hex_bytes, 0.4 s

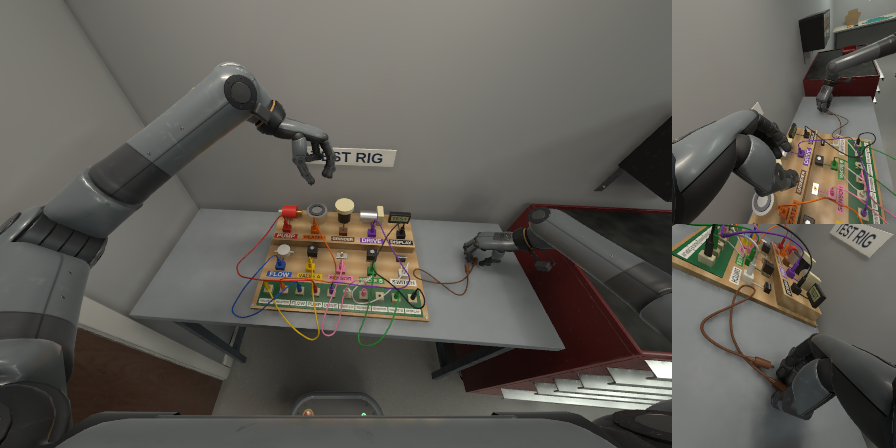R 458 626 395, 1 100 0, -82 1 57, 21, tips 17 28 123, 25 66 124, 6 66 125, -13 40 67. L -39 310 422, 21 94 -28, -81 1 -58, 27, tips 17 -25 124, 26 -69 125, 6 -69 125, -13 -40 67. Base. Head 0 49. Camera 643, 0 75 66, 100 0 0

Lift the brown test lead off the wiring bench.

7FB806813800800800DC78018367FF8017C38028007C2808800800800800800800800800800B81800800800800800800800800800800800800800800800800800
